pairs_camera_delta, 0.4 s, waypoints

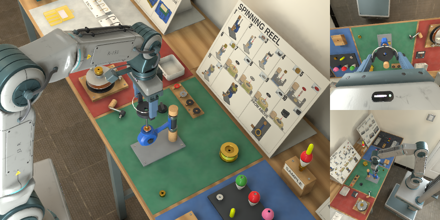R -53 -19 1224, -1 63 77, -50 -67 54, 73. Base. Camera 1168, 0 -63 -78

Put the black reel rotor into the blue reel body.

position x=+0 y=+23 z=+28 rotation rx=+0.0 ry=+0.3 rz=-0.1 grip=-10 | base forward=+0 left=+0 turn_left=+0.0
